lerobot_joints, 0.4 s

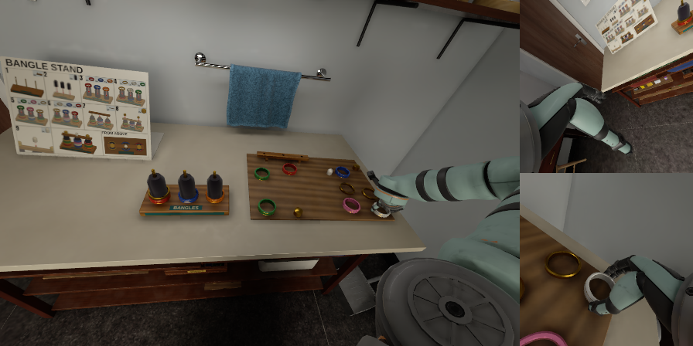R joints 83 120 -124 103 -146 60 -43, 251 -716 22, 23 -16 -96, -49 -87 3, 52, tips 12 10 105, 18 74 105, 4 74 105. L joints -24 84 79 131 134 -112 69, 337 399 306, 0 0 -100, -100 0 0, 81, tips 13 10 103, 18 -89 104, 3 -90 105. Torso joints 161. Base. Head -37 31. Camera 186 -54 521, 55 -51 -66, -58 -80 14
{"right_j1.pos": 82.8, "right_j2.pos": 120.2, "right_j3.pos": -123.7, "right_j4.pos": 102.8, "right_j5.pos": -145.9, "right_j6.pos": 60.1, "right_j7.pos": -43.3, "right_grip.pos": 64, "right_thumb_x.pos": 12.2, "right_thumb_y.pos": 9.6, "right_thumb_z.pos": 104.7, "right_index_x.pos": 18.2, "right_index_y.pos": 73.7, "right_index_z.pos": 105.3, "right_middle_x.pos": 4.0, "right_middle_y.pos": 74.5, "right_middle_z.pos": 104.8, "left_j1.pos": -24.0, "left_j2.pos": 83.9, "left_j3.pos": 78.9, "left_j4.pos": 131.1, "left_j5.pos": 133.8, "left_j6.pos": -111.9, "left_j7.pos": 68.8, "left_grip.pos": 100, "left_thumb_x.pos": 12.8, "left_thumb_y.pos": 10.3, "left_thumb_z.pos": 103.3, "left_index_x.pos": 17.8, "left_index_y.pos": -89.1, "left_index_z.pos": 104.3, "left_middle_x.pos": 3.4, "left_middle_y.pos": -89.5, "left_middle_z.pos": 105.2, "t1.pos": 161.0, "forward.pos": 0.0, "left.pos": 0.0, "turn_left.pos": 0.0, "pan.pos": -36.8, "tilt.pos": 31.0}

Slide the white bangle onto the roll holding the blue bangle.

{"right_j1.pos": 82.8, "right_j2.pos": 121.6, "right_j3.pos": -122.3, "right_j4.pos": 103.6, "right_j5.pos": -145.4, "right_j6.pos": 60.9, "right_j7.pos": -45.1, "right_grip.pos": 46, "right_thumb_x.pos": 14.3, "right_thumb_y.pos": 21.0, "right_thumb_z.pos": 103.3, "right_index_x.pos": 16.8, "right_index_y.pos": 62.1, "right_index_z.pos": 105.1, "right_middle_x.pos": 3.9, "right_middle_y.pos": 71.0, "right_middle_z.pos": 104.7, "left_j1.pos": -24.0, "left_j2.pos": 83.9, "left_j3.pos": 79.0, "left_j4.pos": 131.1, "left_j5.pos": 133.9, "left_j6.pos": -111.9, "left_j7.pos": 68.8, "left_grip.pos": 100, "left_thumb_x.pos": 12.8, "left_thumb_y.pos": 10.3, "left_thumb_z.pos": 103.3, "left_index_x.pos": 17.8, "left_index_y.pos": -89.1, "left_index_z.pos": 104.3, "left_middle_x.pos": 3.4, "left_middle_y.pos": -89.5, "left_middle_z.pos": 105.2, "t1.pos": 160.9, "forward.pos": -0.1, "left.pos": 0.1, "turn_left.pos": 0.0, "pan.pos": -36.7, "tilt.pos": 31.0}
